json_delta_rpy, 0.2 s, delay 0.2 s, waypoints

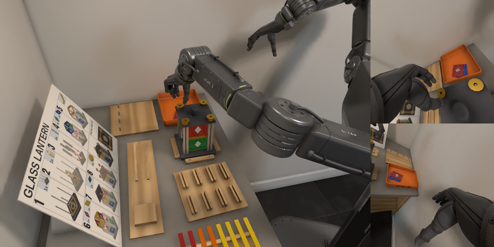R 401 -308 250, 0 0 -100, 95 -32 0, 81, tips 13 -10 103, 18 89 104, 3 90 105, -11 90 102, -24 88 86. L 643 -24 191, -1 0 -100, -76 65 1, 35, tips 13 -15 104, 20 -63 105, 5 -63 105, -9 -34 55, -18 -33 50. Base. Camera 450 692 695, 19 -75 -64, -97 -23 -1

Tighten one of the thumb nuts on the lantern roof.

{"right": {"position": {"x": -0.5, "y": -0.4, "z": 0.1}}, "left": {"position": {"x": -25.5, "y": 46.8, "z": 47.3}, "rotation": {"roll": 0.1, "pitch": 0.0, "yaw": 26.9}, "thumb": {"thumb_x": -0.1, "thumb_y": -0.1, "thumb_z": 0.0}, "index": {"index_x": 0.0, "index_y": -0.1, "index_z": 0.0}, "middle": {"middle_x": 0.0, "middle_y": -0.6, "middle_z": 0.0}, "ring": {"ring_x": -0.1, "ring_y": 0.0, "ring_z": 0.1}, "little": {"little_x": 0.3, "little_y": 0.0, "little_z": 0.1}}, "base": {"forward": -0.3, "left": -0.3, "turn_left": 0.0}}
